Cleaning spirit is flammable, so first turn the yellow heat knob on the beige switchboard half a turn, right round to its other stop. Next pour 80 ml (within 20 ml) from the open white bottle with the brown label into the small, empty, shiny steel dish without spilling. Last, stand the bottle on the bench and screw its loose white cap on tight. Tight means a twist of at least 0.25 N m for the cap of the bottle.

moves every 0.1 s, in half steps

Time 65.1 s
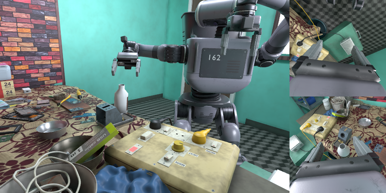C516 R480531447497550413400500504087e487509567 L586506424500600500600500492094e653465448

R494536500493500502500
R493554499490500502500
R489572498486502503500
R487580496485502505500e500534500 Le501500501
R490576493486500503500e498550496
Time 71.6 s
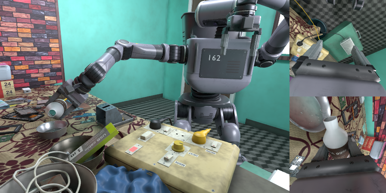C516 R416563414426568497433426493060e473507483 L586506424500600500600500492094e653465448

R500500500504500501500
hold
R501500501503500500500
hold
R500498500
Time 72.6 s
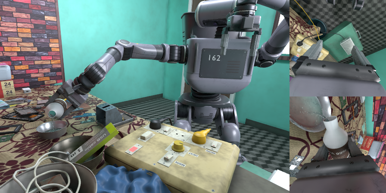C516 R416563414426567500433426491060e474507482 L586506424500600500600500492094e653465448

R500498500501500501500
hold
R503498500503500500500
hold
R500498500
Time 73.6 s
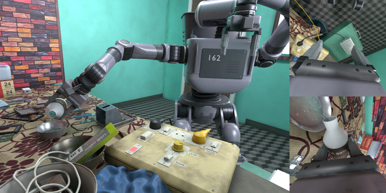C516 R416563414425567501434426489060e475507481 L586506424500600500600500492094e653465448

R500498500
hold
R500498500501500501500
hold
hold
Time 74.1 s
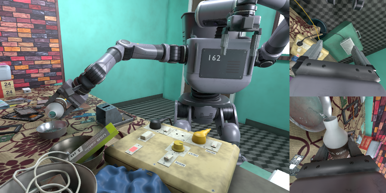C516 R416563414425566502434426488060e475507480 L586506424500600500600500492094e653465448

R499498501501500501500
hold
R500498500503500500500
hold
hold
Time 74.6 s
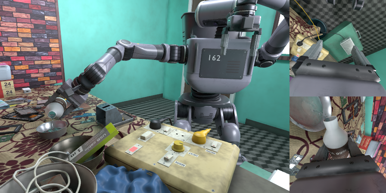C516 R416563414425566503434426486060e475507480 L586506424500600500600500492094e653465448

R501498499501500501500
hold
R500498500501500501500
R499500501503500500500
R500498500
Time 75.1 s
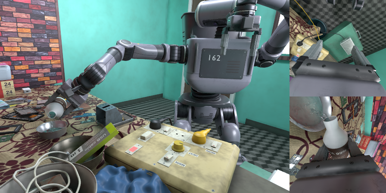C516 R416563414425566505435426485060e476507479 L586506424500600500600500492094e653465448

R503498500503500500500
R501498501501500501500
R500498500501500501500
R500498500501500501500
R500498500504500501500
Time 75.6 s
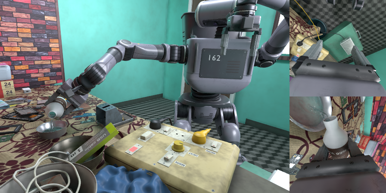C516 R416562414424565506435426484060e476507478 L586506424500600500600500492094e653465448

hold
R500500500503500500500
hold
R501498499501500501500
hold
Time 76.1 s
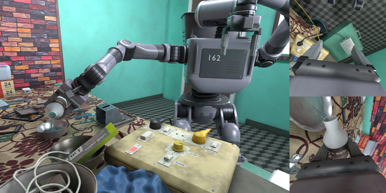C516 R416562414424564507436426482060e477507477 L586506424500600500600500492094e653465448

hold
hold
R500500500503500500500
R500498500504500501500
R500498500504500501500
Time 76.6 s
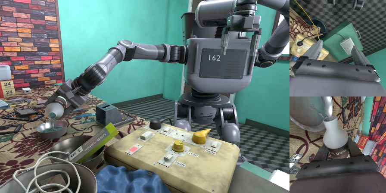C516 R416562414423564508436426481060e477507476 L586506424500600500600500492094e653465448

hold
R500498500503500500500
hold
R500498500501500501500
R501498501501500501500
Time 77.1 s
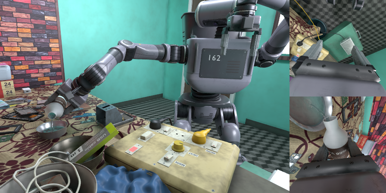C516 R416562414423563510436426479060e478507476 L586506424500600500600500492094e653465448

hold
R501498499503500500500
hold
hold
R500498500501500501500
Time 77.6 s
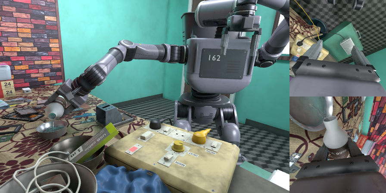C516 R416561414423563511436426478060e478507475 L586506424500600500600500492094e653465448

hold
R500500500501500501500
R499500501503500500500
hold
R501498499501500501500
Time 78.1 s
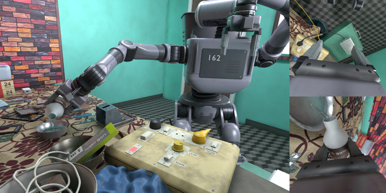C516 R416561414423562512437426477060e479508474 L586506424500600500600500492094e653465448

R501498499501500501500
hold
R500500500503500500500
hold
R500498500501500501500
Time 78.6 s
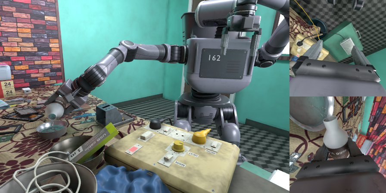C516 R416561414422562513437426475060e479508473 L586506424500600500600500492094e653465448

R500498500501500501500
R500500500500500500500
R500502500496500499500
R501502501491500498500
R501502501489500498500
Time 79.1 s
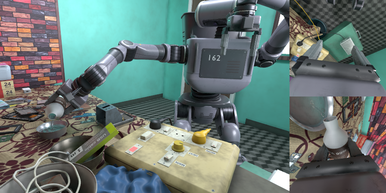C516 R416562414423563511437426478060e478508474 L586506424500600500600500492094e653465448

R499504501484500496500
R499506501483500495500
R499506501479500494500
R500506500476500494500
R500504500476500494500
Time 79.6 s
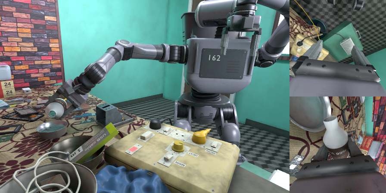C516 R416563414426567499433426492060e474507482 L586506424500600500600500492094e653465448

R501502499476500494500
R501500499474500493500
R500498497476500494500
R500496497479500494500
R501494496480500495500
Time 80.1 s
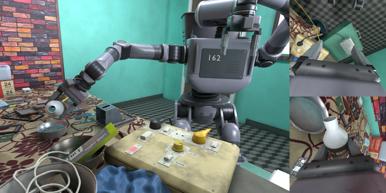C516 R416563413430570484429430507060e471507490 L586506424500600500600500492094e653465448

R501494496483500495500
R501494499487500496500
R501496499491500498500
R500498500493500499500
hold
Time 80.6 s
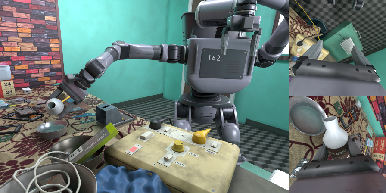C516 R416562413432570477427433514060e469508494 L586506424500600500600500492094e653465448

hold
hold
hold
hold
hold
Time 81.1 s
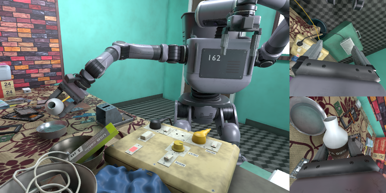C516 R416562413432570477427433514060e469508495 L586506424500600500600500492094e653465448

hold
hold
hold
hold
hold
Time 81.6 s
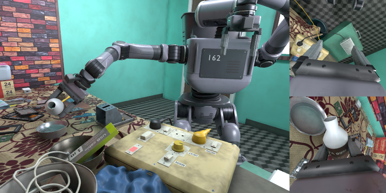C516 R416562413432570477427433514060e469508495 L586506424500600500600500492094e653465448

hold
hold
hold
hold
hold
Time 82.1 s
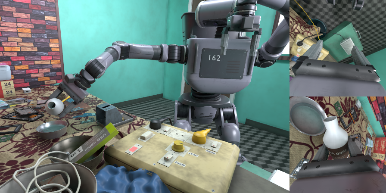C516 R416562413432570477427433514060e469508495 L586506424500600500600500492094e653465448

hold
hold
hold
hold
hold
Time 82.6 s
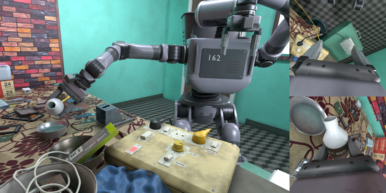C516 R416562413432570477427433514060e469508495 L586506424500600500600500492094e653465448

hold
hold
hold
hold
hold
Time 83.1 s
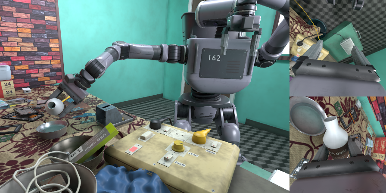C516 R416562413432570477427433514060e469508495 L586506424500600500600500492094e653465448

hold
hold
hold
hold
hold
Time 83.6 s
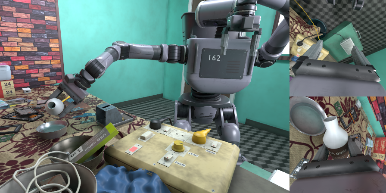C516 R416562413432570477427433514060e469508495 L586506424500600500600500492094e653465448

hold
hold
R504492501496498499500
R509486502491498498500
R517474508484496494500
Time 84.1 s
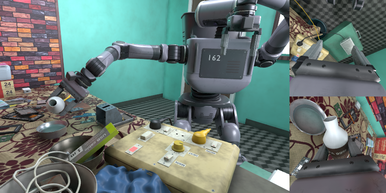C516 R418560413433570473426435516060e468508497 L586506424500600500600500492094e653465448

R526462510478494491500
R536446514470492486500
R543436515463490485500
R547430519457490482500
R552424521455488481500
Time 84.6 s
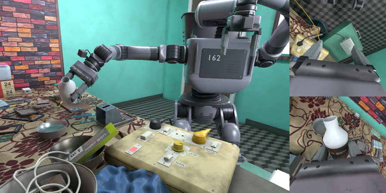C516 R428545417446565447416453528060e466511517 L586506424500600500600500492094e653465448

R556422525455488481500
R562426527455486481500
R575434534457482479500e522550583
R585444540460478479500e529556581
R598462547465474482500e537558581
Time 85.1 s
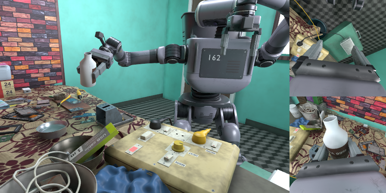C516 R447527427467547418406480527060e470522538 L586506424501600500600499492094e653465448

R603480551471472484500e544554579
R601496550477472487500e550550573
R593510547481474488500e552546567
R577528541485478489500e553540560
R558550532490484493500e552534550
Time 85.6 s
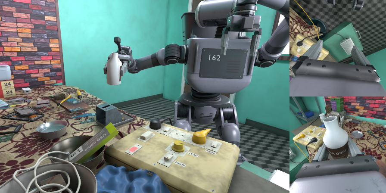C516 R470529439490533406401494508060e483535557 L586506424500600500600500492094e653465448

R540576521494490495500e547528541
R526594513497494497500e534506537
R513598509e515472531
R506594508e498452520
R505578507e490460507
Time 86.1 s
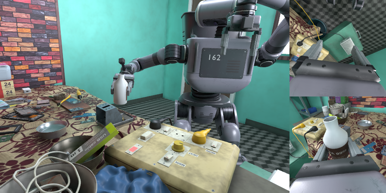C516 R475553442494531405400495505060e490533566 L586506424500600500600500492094e653465448

R504562504e493484502
R503540503e497500497
R501526501e500506497
R500518500
R499516499
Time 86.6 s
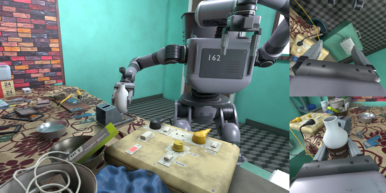C516 R476562443494531405400495505060e489532566 L586506424500600500600500492094e653465448

hold
R500502500
hold
hold
R500502500501500499528
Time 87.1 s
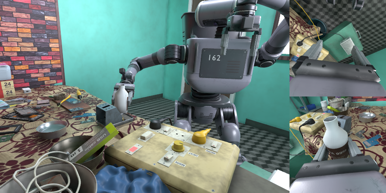C516 R476563443494531405400495505060e489533565 L586506424500600500600500492094e653465448

hold
hold
hold
R500498500
hold
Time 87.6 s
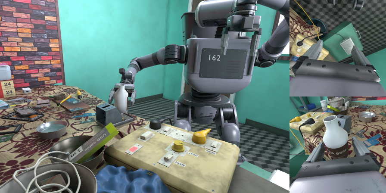C516 R476563443494531405400496505088e489532565 L586506424500600500600500492094e653465448

R500498503501500501500
R500498508507500501500
R501494517517500499500
R501490528527502497500
R500488541537502499500
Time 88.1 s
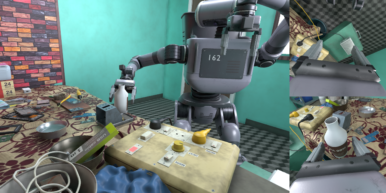C516 R476561447494545411400496505088e490529567 L586506424500600500600500492094e653465448

R499486554547500500500
R492486553551494501500e486440501
R479488543550484502500e475450485
R460494531545472504466e463462466
R446500521543462504500e454476452
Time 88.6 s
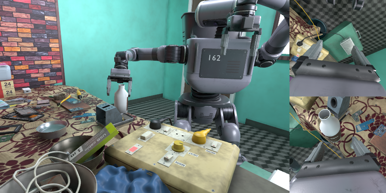C516 R470558458503578437401494488088e485516565 L586506424500600500600500492094e653465448

R438506514538456506500
R437512512537454504500
R442516512534458504500
R451516512528466505500
R464514510520476505500
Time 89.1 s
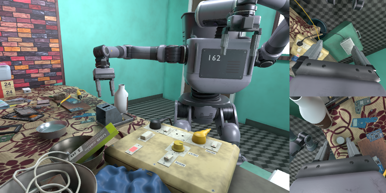C516 R456562462517593467412500453054e474512548 L586506424500600500600500492094e653465448

R478510507511486502500
R487506502507492501500
hold
R497500500
hold
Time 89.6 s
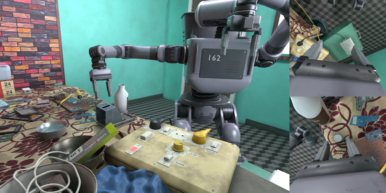C516 R453563462518594472415501448054e472511544 L586506424500600500600500492094e653465448

hold
hold
R501508499500500500492
R503518497
R504530493
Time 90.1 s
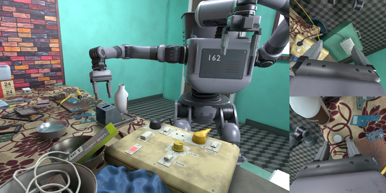C516 R453565462518594472414501448054e472511544 L586506424500600500600500492094e653465448

R507538490
R507538490
R505530491
R504522493
R503518494
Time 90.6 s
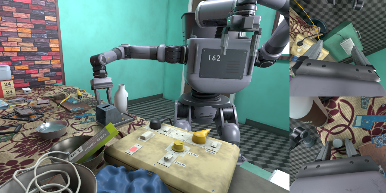C516 R455573459518594472414501448046e471511542 L586506424500600500600500492094e653465448

hold
hold
R500500500
R500500500499500499460
R500500500499500499460
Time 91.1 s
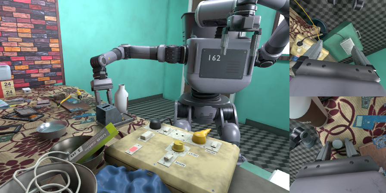C516 R455574459519594471415501448046e471511542 L586506424500600500600500492094e653465448

R500500500500500500460
hold
hold
R500500500500500500490
R500500500500500500490
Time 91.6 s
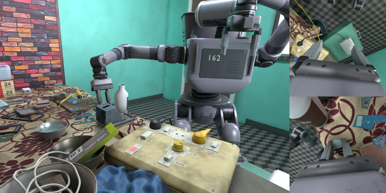C516 R455574459519594472415501448031e471511542 L586506424500600500600500492094e653465448

R500500500500500500490
hold
hold
hold
hold
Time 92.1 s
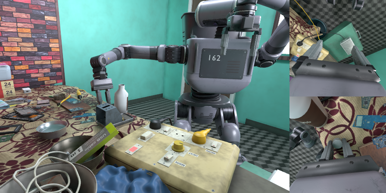C516 R455574459519594472415501448031e471511542 L586506424500600500600500492094e653465448

hold
R497490503
R497480506e502506507
R495464509500496500500e505506507
R495454509500488503500e503504506
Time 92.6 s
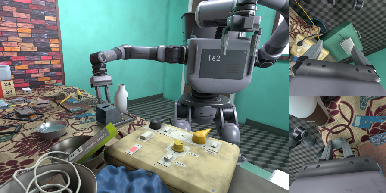C516 R454569460519594472416501446031e471512543 L586506424500600500600500492094e653466448

R497452506500474508500
R501454501500460511500
R507446495501444517500
R508436494501432520500
R511430491501424523500
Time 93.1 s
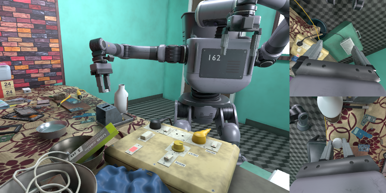C516 R455554460517597480449491414031e470511540 L586506424500600500600500492094e653465448

R511430491501420523500
R515434487501416523500
R520444481502416521500
R527456473504416520500
R533466468505416515500
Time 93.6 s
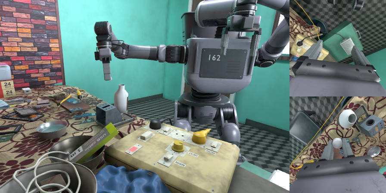C516 R461539455508599492524490404031e467510528 L586506424500600500600499492094e653465448

R538478462508416512500
R543486456509416511500
R546492456509416511500
R545494457507420510500
R538496462506432508500e505492445
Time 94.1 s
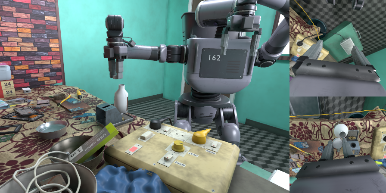C516 R472536444500600503584501445031e466509511 L586506424500600500600499492094e653465448

R530498468507446507500e507490454
R520498478504464504500e506490470
R512498487503478503500e504494484
R505498494
R503500497500496500500
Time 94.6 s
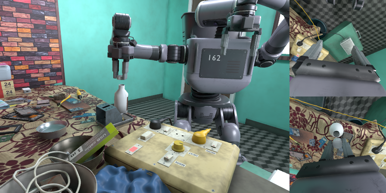C516 R476535440496600506594506468031e467507503 L586506424500600500600500492094e653465448

hold
hold
hold
R500506508
R504514517
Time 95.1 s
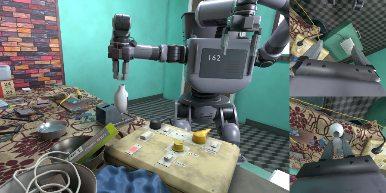C516 R476536441496600505595505468031e467507504 L586506424500600500600500492094e653465448

R505520521501502501500
R504524520
R502524513
R500522508501500499500
R500520503
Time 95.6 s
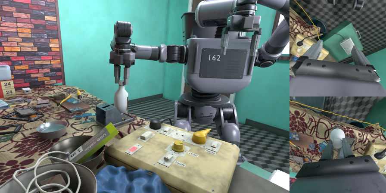C516 R477542444496600506594506467031e466509509 L586506424500600500600500492094e653465448

R499518501
R499518501
R499516501
hold
hold
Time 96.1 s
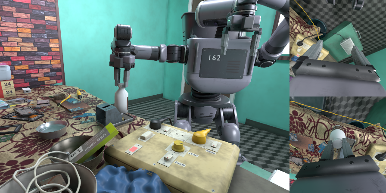C516 R477544445496600506594506467031e466509510 L586506424500600500600500492094e653465448

hold
R500508500501514501500 L494504500503496503500
R500506500500530503500 L489510503507492507500
R500506500499556504500 L479520508515484511500
R499506499497580506500 L472530512522478515500
